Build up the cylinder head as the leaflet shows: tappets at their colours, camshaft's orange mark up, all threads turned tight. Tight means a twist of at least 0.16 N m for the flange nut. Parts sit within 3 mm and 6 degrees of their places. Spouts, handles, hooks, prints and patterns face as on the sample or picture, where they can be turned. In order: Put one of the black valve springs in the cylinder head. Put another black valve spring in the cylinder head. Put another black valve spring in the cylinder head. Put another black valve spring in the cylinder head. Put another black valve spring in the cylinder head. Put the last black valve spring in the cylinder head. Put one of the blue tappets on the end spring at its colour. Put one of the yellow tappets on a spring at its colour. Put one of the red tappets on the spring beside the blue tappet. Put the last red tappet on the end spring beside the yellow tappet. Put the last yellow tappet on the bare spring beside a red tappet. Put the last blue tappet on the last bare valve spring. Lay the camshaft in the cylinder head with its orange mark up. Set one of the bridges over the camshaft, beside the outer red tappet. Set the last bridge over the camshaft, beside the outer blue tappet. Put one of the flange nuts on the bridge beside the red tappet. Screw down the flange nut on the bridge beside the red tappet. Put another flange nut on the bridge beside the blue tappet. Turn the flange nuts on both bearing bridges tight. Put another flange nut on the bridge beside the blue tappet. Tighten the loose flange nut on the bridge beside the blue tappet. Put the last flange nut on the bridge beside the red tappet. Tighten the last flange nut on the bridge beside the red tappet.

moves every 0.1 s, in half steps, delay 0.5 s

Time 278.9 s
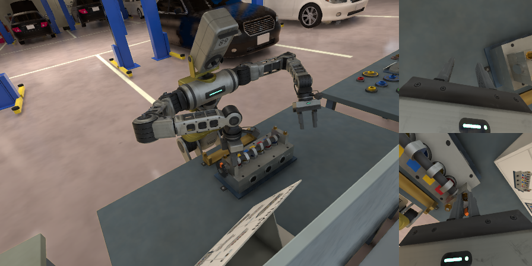C535 R513654409500600500494500400012e441596403 L609662463503587450400500495050e612613562

R500504500500608500500 L502500500
R500504500500606500500
R500504500500606500500
R500504500500608500500e500486504
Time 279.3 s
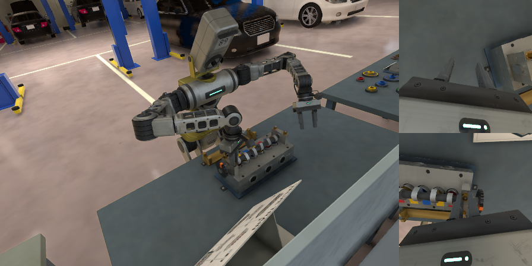C535 R513654409500600500424500435012e441594403 L609662463503587450400500495050e612613562

R500504500500608500500
R500504500500604500500
R500504500500586500500
R500504500500562500500
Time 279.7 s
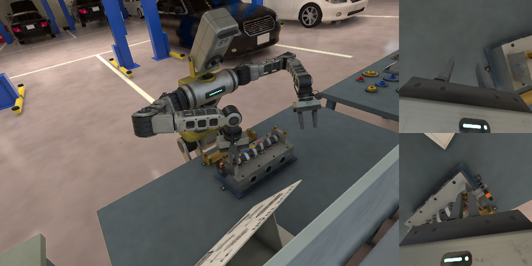C535 R513654409500600500400500509012e441592404 L609662463503587450400500495050e612613562

R500504500500532500500
hold
hold
R500500500500500500500
